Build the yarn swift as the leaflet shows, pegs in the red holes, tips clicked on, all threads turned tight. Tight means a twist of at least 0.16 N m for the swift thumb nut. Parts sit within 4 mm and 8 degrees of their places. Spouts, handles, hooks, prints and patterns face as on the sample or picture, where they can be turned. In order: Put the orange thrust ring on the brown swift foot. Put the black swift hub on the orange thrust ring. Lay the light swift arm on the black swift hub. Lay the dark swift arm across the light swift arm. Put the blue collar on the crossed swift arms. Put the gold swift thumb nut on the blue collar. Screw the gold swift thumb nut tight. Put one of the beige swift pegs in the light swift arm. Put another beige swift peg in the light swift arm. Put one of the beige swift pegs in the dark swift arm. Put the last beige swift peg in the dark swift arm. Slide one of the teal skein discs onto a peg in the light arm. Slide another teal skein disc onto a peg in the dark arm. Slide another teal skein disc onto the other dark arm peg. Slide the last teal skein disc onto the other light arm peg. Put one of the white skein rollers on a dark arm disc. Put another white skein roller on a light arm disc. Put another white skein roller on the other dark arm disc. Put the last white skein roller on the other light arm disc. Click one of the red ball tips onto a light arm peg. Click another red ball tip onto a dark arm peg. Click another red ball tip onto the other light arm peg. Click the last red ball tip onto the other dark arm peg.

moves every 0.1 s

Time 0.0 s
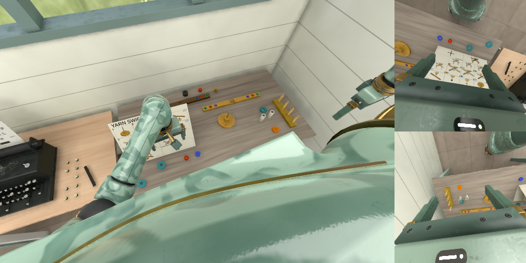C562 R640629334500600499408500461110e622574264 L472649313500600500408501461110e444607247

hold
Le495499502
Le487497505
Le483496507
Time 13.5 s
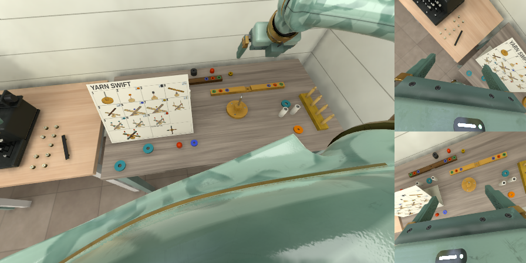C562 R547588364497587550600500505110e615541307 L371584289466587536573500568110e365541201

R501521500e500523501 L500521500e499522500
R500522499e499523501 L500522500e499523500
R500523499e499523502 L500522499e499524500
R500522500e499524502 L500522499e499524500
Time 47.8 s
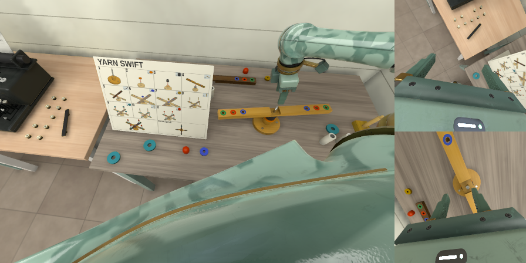C562 R579622350524597496482500402052e616548304 L373582284466587536573500568110e366542197

R537496523500518499500
R537498523500518499500
R536499523500517499500
R534501522500517499500
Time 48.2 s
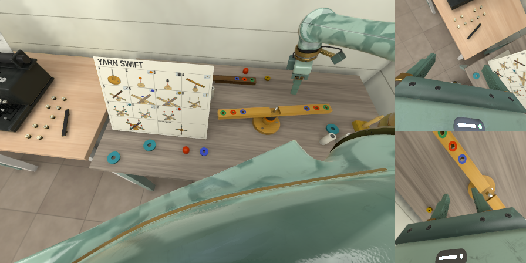C562 R595621360523597489457500410052e616548305 L373582284466587536573500568110e366542197

R529506518501515499500
R523509514501512499500
R513507507
R504502502500502500500
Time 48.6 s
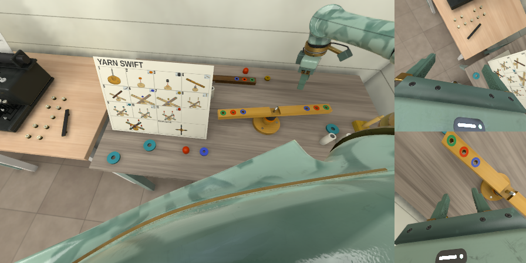C562 R604623366521597485442500419052e613550307 L373582284466587536573500568110e366542197

hold
hold
R500500500 B500500501
B502500508
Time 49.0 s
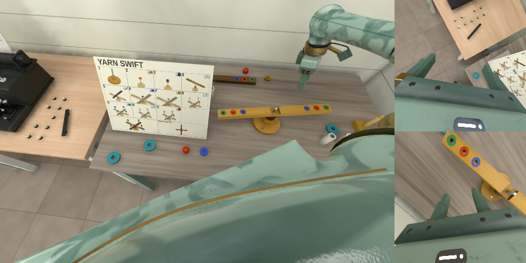C562 R605623366521597485441500419052e613551307 L373582284466587536573500568110e366542197

B506500520
B510500535
B513500547
B516500558
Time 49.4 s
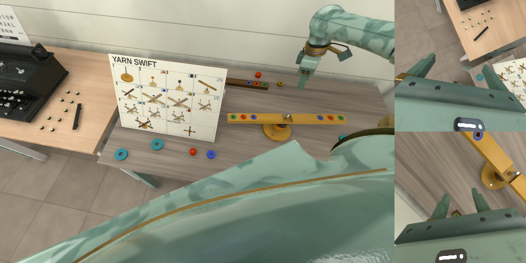C562 R605624366521597485441500419052e613551307 L373582284466587536573500568110e366542197

B519500567
B520501572
B520501573
B520501572
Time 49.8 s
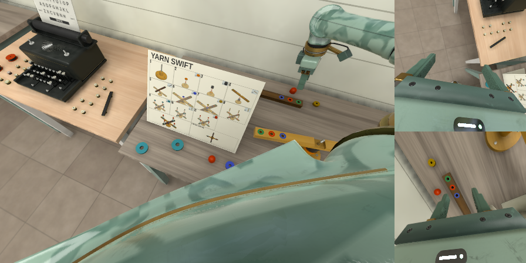C562 R605624366521597485441500419052e613551307 L373582284466587536573500568110e366542197

B519500568
B516500560
B514500551
B511500538
